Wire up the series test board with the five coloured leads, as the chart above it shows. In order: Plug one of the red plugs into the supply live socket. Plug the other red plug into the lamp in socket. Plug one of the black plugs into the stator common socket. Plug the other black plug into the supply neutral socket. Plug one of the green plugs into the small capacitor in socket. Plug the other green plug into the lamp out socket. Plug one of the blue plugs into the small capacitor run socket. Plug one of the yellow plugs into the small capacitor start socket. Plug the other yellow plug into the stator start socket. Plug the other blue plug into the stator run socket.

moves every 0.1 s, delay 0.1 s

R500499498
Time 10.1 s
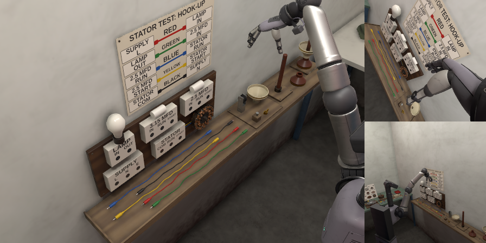C544 R564666504500600500409500542081t513490603i518589604m503590605r489590602e609673447

B502502498
B508508492
B517517484
B526526475
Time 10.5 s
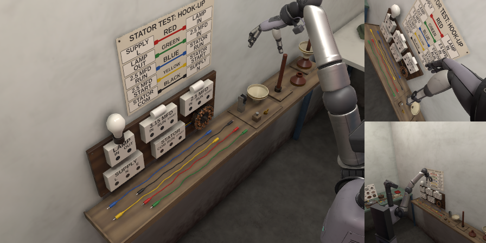C544 R564666504500600500410500544081t513490603i518589604m503590605r489590602e606673446

B533534468
B539540463
B544544458
B547546455
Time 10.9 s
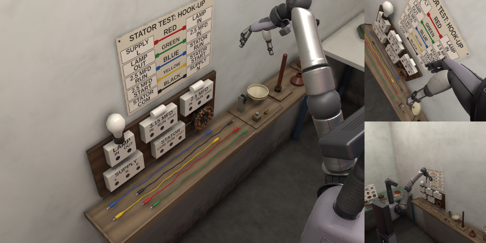C544 R555666502500600500415500553081t513490603i518589604m503590605r489590602e591673441

B549547453
B548547454
B546545456
B543542459
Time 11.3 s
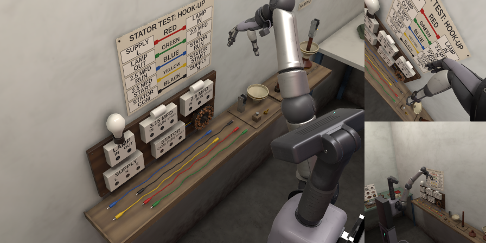C544 R544666504500600500423500564081t513490603i518589604m503590605r489590602e573673438

B538537463
B531531469
B523524477
B515516485
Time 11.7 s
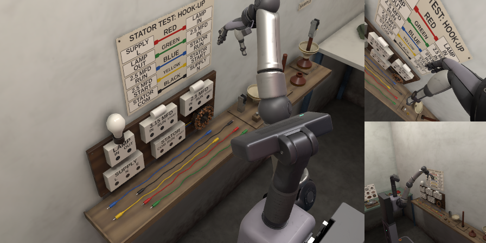C544 R537666506500600500429500571081t513490603i518589604m503590605r489590602e560673438

B507507493
hold
hold
hold
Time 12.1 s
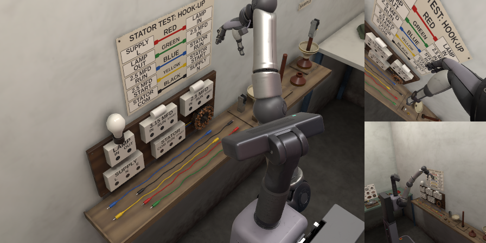C544 R537666506500600500430500571081t513490603i518589604m503590605r489590602e558673437

hold
hold
hold
hold
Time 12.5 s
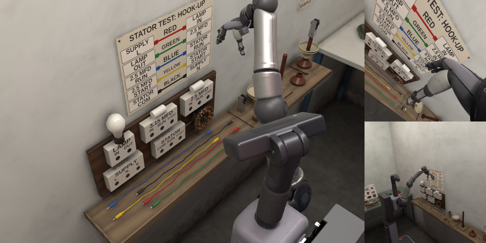C544 R537666506500600500430500571081t513490603i518589604m503590605r489590602e558673438

hold
R499496498e500497500
R499489498e500490500
R499481499e500482500
R499473499e502476503
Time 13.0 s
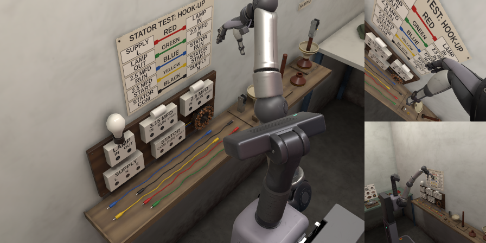C544 R537664506500600500430500571081t513490603i518589604m503590605r489590602e558670438

R499466499e507475509
R499467499e505474507
R500469499e504474505
R500472499e501474501
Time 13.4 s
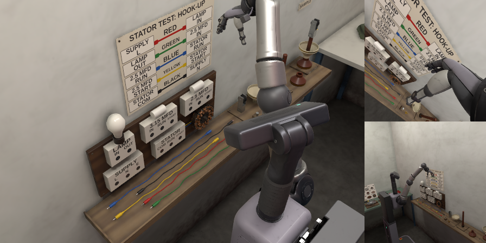C544 R537655506500600500430500571081t513490603i518589604m503590605r489590602e560664440

R499473498e500473499
R499473498e499473499
R499473498e499473498
R499473499e500473500
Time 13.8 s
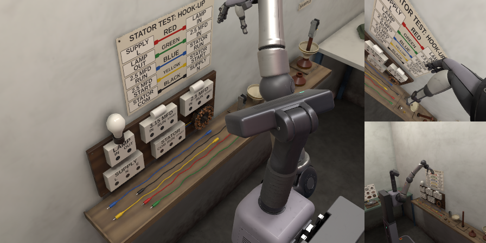C544 R537644506500600500430500571081t513490603i518589604m503590605r489590602e560652440

R499474499e499473499
R499477499e495472494
R499484498e493477491
R499492498
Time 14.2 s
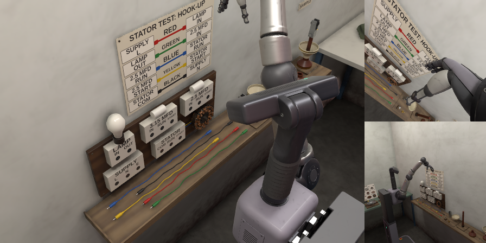C544 R537636506500600500430500571081t513490603i518589604m503590605r489590602e559643438

hold
hold
hold
hold
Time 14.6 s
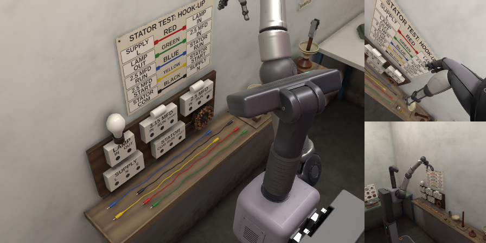C544 R537635506500600500430500571081t513490603i518589604m503590605r489590602e558642437

hold
hold
Ri499500500m500494500r500499500
Ri497500500m500472495r500483501
Ri496500500m501453477r501456489
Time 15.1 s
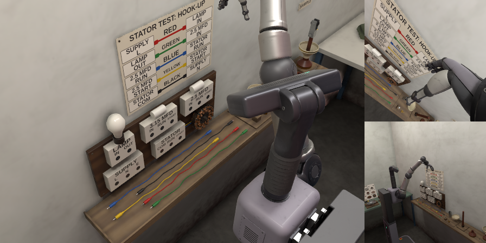C544 R537635506500600500430500571081t513490603i518589604m503588605r489590602e558642438

Ri496500500m502456463r502447464
Rm502475466r502464455
Rr501487465
Rm500498493
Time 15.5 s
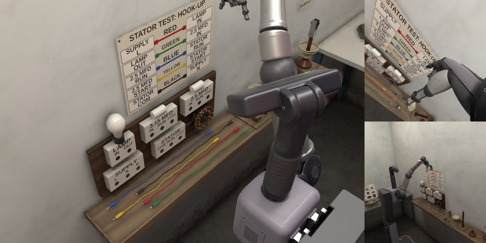C544 R537635506500600500430500571061t513490603i513588604m505537569r491534565e558642438

Rm500500495r500500495
hold
Re505497498
Re510495496
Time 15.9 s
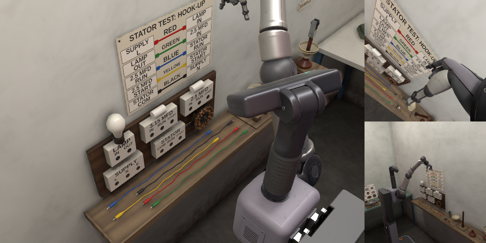C544 R537635506500600500430500571060t513489603i513588604m505537563r491534556e558642437

Re515494496
Re517494497
Re518495498
Re518496499
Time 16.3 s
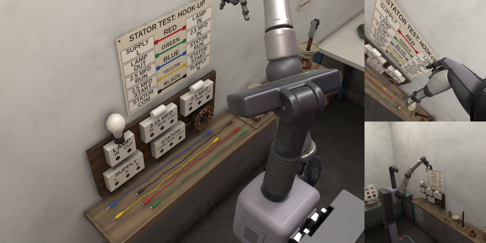C544 R537635506500600500430500571060t513489603i513588604m505537562r491534556e562640436

Re519497500
Re519498502
Re518499503
Re518500505
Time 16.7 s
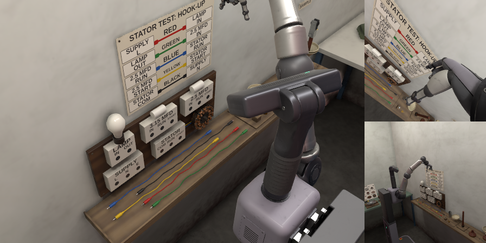C544 R537635506500600500430500571060t513489603i513588604m505537562r491534556e570639437

Re517501506
Re517502508
Re516503509
Re515504510
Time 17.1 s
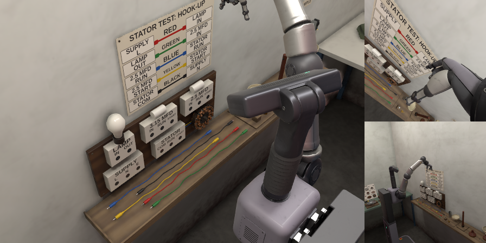C544 R537635506500600500430500571060t513489603i513588604m505537562r491534556e576640439

Re514505511
Re513506512
Re512507513
Re510508514
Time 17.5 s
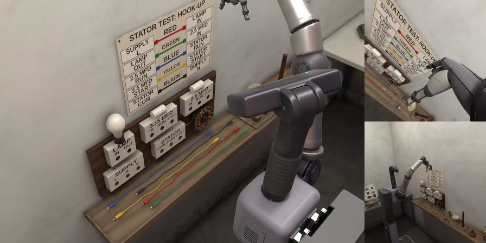C544 R537635506500600500430500571060t513489603i513588604m505537562r491534556e580641443

Re509508514
Re507509514
Re506509514
Re504509515
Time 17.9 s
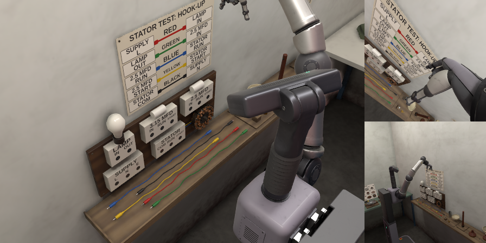C544 R537635506500600500430500571060t513489603i513588604m505537562r491534556e582643446

Rt500502501i500497501e503509514
R497504497t500508500i500491498
R494511494499500501500t500512496i500488493
R488525489498500501500t500512494i500488489e529511508
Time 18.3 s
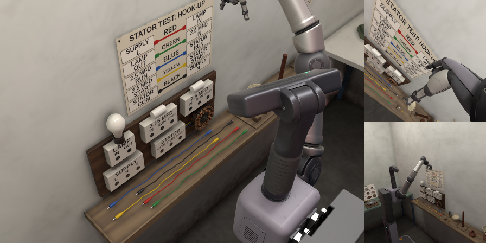C544 R537636506500600500430500571057t513491604i513583605m505537562r491534556e584646451

R482539484496499503500i500490488e537520515
R475554479494499503500i501490492e538532524
R471563476493499504500i501490496e533541531
R468568473493499505500t499495490i501490499e525546533
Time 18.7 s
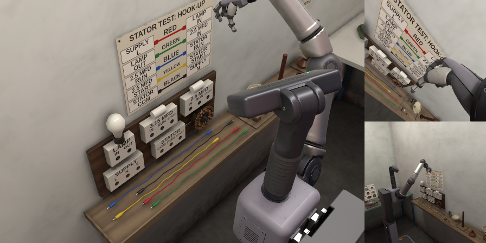C544 R531647502498600496430501571030t514510605i513567592m505537562r491534556e595652455

R467569472494499505500t499500487i501490500e520543528
R468570472493499505500t500509491i500495501
R468570472493499505500t500511494i500496500
R468571472492499505500t501510497i500498500
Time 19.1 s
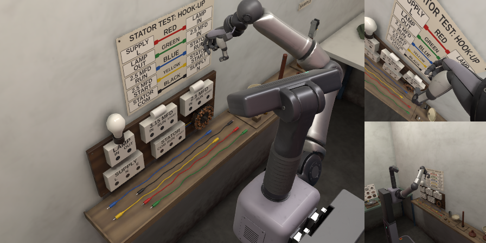C544 R521670493492599489429503570025t513509593i514556592m505537562r491534556e602666465

R468571472493499505500t501510499
R468572473493499505500t500504500i500497499
R468571473493499505500t500509497i502488494m500500498r500500498
R468571473493499505500t500502500i500499500m500500501r501500500
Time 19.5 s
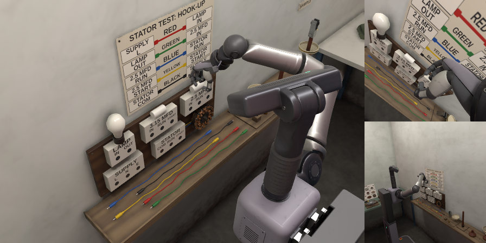C544 R508698483486597479428505569012t514521591i515554591m505537562r491534556e604674469

R468570473493499505500t501503500i500503501m500500501r501500500
R468571473493499505500t501499501i499506503r500500501
R468571473493499505500t500501500e472509513
R468571472493498504500e466510514
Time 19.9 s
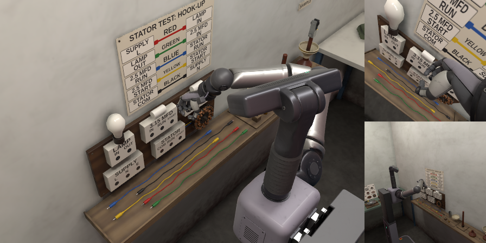C544 R497722474481594471427506568009t515524590i515554591m505537563r492534555e597676473

R468571473493498505500e460512514
R468571473493499505500e455517514
R468571473493499505500e452526514
R468571473493499505500e453538514
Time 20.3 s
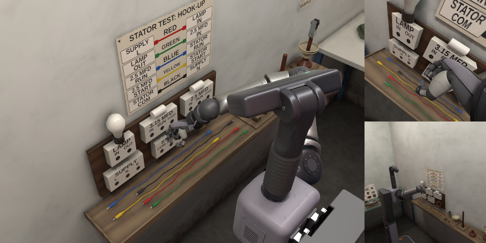C544 R487746464477590463426508566008t514525590i515554592m505537563r492534556e583682477

R468571474493499505500e456552512
R468570475493500505500e460562508
R468569477494500505500
R471561483494500505500
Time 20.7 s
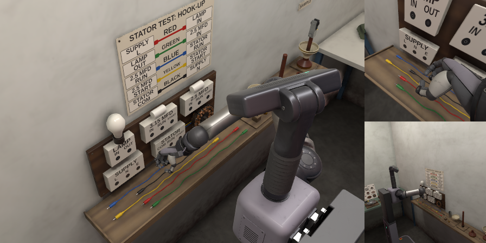C544 R477767456474586456424510564008t514525590i515554592m505537563r492534556e571694480

R476552490495500504500
R482537497497500503500
R489525501498501502500
R494513502
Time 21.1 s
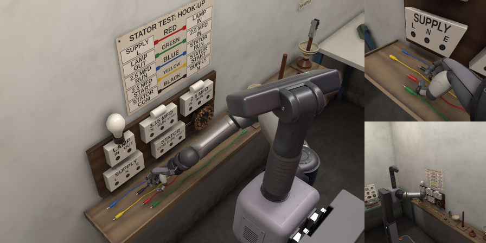C544 R468787451470581450423511563008t514525590i515554592m505537563r492534556e561713479

hold
hold
hold
hold
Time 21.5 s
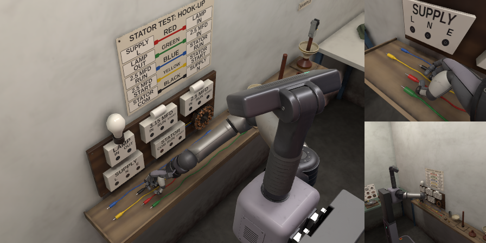C544 R467789452469581449424511564008t514525590i515554592m505537563r492534556e561715478

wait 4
R499499498
hold
hold
hold
R500499499
hold
hold
R498502497501501501500
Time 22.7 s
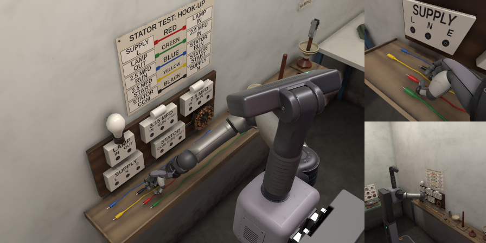C544 R467789452469581449424511564008t514525590i515554592m505537563r492534556e561715478

R496505494501502502500
R492510489502505502500
R489514487503507503500
R489518488503507503500
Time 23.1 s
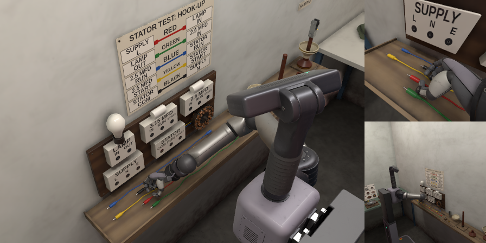C544 R465791450466581452426509566008t514525590i515554592m505537563r492534556e561718478

R492518491502505502500
R496515495
R499510497
R500506499
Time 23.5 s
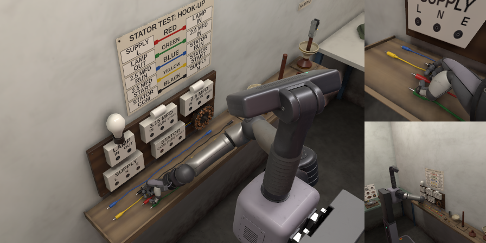C544 R463797448462581455429506571008t515525590i515554592m505537563r492534556e559728475

Rt500499501
Rt499499501
R500505498
hold
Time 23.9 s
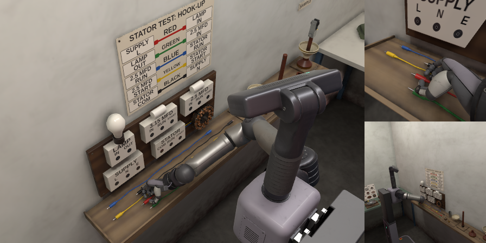C544 R463797448462581455429506571008t516525590i515554592m505537563r492534555e559727475

hold
Rt499505500i501495500
Ri500495500
Ri500495500
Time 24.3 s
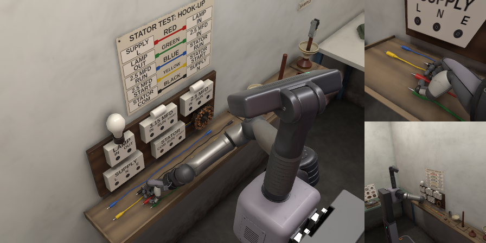C544 R463797448462581455429506570005t516527590i515552592m505537563r492534555e559727475

Ri500495500
Rt498497500i500497500
Rt499501499i501496498m500500499r500500499
Rt499506497i502492496m500500497r500500497
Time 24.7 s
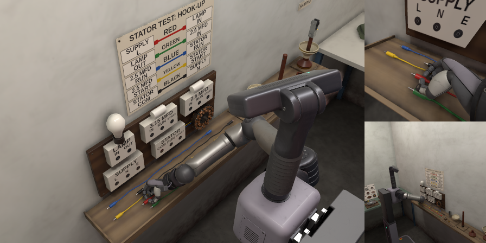C544 R463797448462581455429506571002t516528590i515548592m505537562r492534555e559728475

Rt499510496i502490494
Rm500500497
Rt499511495m500500497r500500498
R500504498i502490494r500500498
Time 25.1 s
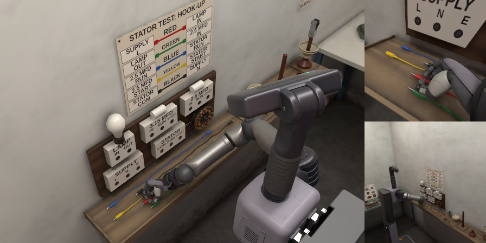C544 R463797448462581456429506571002t516528591i515547592m505537559r491534553e559728475

R499504499m500500497r500500498
R498503500
R496501502m500500498r500500498
R495500503m500500498
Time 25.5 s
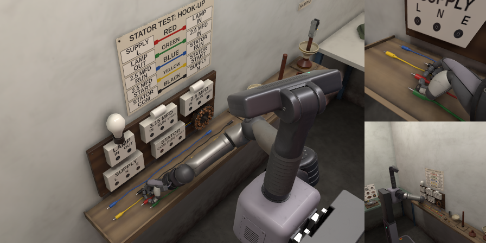C544 R462797448462581455429506571002t516528591i515547592m505537556r491534551e559728475

R495499504
R496499503m500501498r500501498
hold
Rt500508496i501492496r500501498
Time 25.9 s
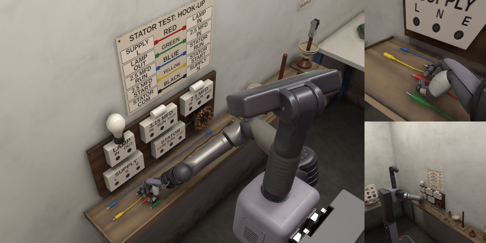C544 R461797449462581455429506571003t515528591i515547592m505538553r491535548e558727475

Rt500506498i501495498r500501499
hold
Ri501495497
hold
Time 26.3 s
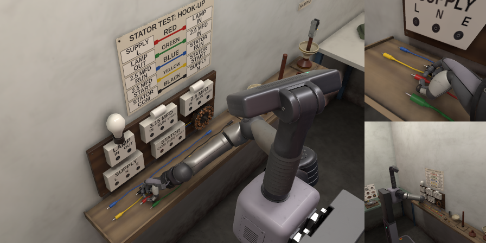C544 R461797449462581455429506571003t515528591i516547592m505538553r491536547e558727475

R500500499t500504498i501497498m500500502r500500501
Rt500501499i500502499m500499505r500499504
Rt499498499i499506499m500498507r500498506
Rt499497500i499506500m500499507r500499505
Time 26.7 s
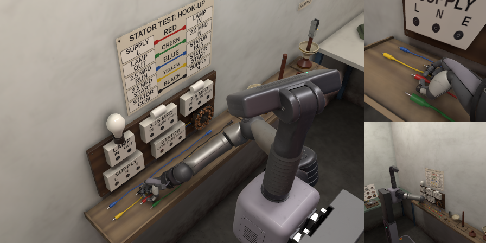C544 R461797449462581455429506571002t515528591i516548592m505537556r491535549e558727475

Ri499505500m500500505r500499505
Rt500498500m500500502
Rm500500501
hold
R500500499
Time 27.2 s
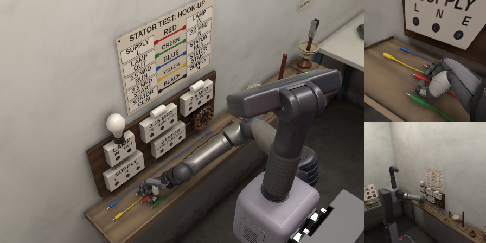C544 R461797449462581455429506571008t515525590i515554591m505536562r491534556e558727475

R500502499
R500503499
R500503499
R500503499
R500503499500500500500
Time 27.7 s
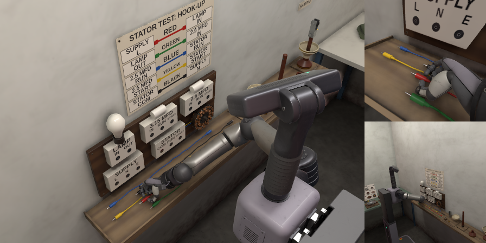C544 R461797449462581455429505571008t515525590i515554591m505536562r491534555e558727474

Ri500500501
hold
hold
Rt500505500i500496501
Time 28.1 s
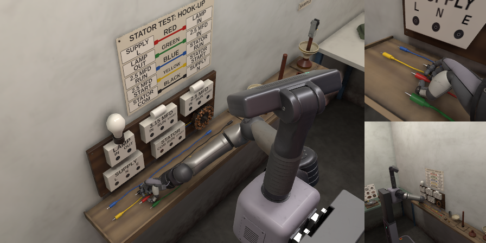C544 R461797449461581456429505571008t515525590i515554591m505536562r491533555e558728474

R500504498
Ri500495500
R500504498i501494500
Rt500496500i500498500
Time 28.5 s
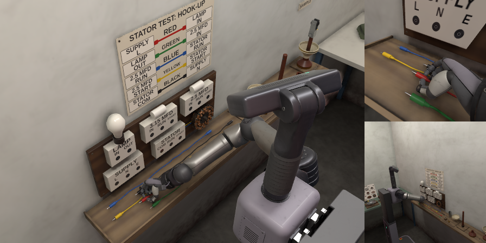C544 R461798449461581456429505571003t515529590i515551592m505536562r491533555e558728474

Rt500502498i501494497m500501499r500501500
Rt501509495i502490494m500500498r500500498
Rt502514493i503487492m500500497r500500498
Rm500500497r500500498
